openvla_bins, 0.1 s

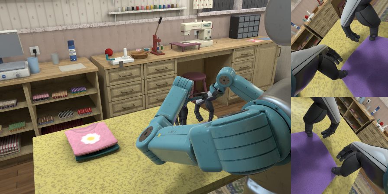R 270 101 1051, 12 97 22, -66 -9 74, 34, tips 15 23 124, 21 71 125, 4 71 125. L 158 125 1007, 12 96 23, 17 21 -96, 34, tips 15 -22 124, 22 -71 125, 4 -71 125. Base. Camera 547, -5 -92 -38

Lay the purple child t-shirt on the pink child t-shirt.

128 131 129 128 128 128 90 128 128 128 128 128 128 128 128 128 128 131 129 128 128 128 91 128 128 128 128 128 128 128 128 128 128 128 128
